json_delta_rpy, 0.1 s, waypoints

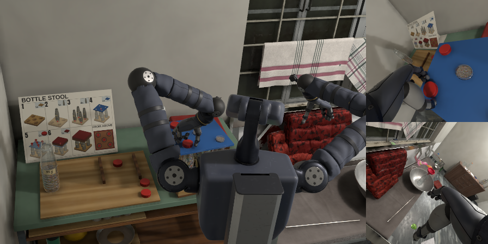R 522 -397 303, 0 0 -100, 38 -92 0, 96, tips 15 -12 123, 21 106 124, 4 106 125, -12 107 122, -28 104 102. L 406 154 255, 0 0 -100, -40 -92 0, 54, tips 15 -12 124, 23 -81 125, 7 -82 125, -10 -40 66, -21 -39 59. Base. Camera -1039 299 1255, 84 -7 -53, -5 -100 5

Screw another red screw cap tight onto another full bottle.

{"right": {"position": {"x": 0.3, "y": -0.4, "z": -0.2}, "thumb": {"thumb_x": -0.2, "thumb_y": 0.3, "thumb_z": 0.1}, "index": {"index_x": 0.2, "index_y": -1.1, "index_z": 0.2}, "middle": {"middle_x": 0.0, "middle_y": -0.3, "middle_z": 0.2}, "ring": {"ring_x": 0.0, "ring_y": -0.8, "ring_z": 0.4}}, "left": {"position": {"x": 0.5, "y": -0.7, "z": -0.3}, "rotation": {"roll": -0.1, "pitch": 0.2, "yaw": -0.3}, "grip": 0.47, "thumb": {"thumb_x": 0.0, "thumb_y": -5.0, "thumb_z": 0.0}, "index": {"index_x": 0.0, "index_y": 5.0, "index_z": 0.0}, "middle": {"middle_x": 0.0, "middle_y": 5.0, "middle_z": 0.0}, "ring": {"ring_x": -0.1, "ring_y": 0.0, "ring_z": -0.6}, "little": {"little_x": 0.2, "little_y": 0.1, "little_z": 0.1}}}
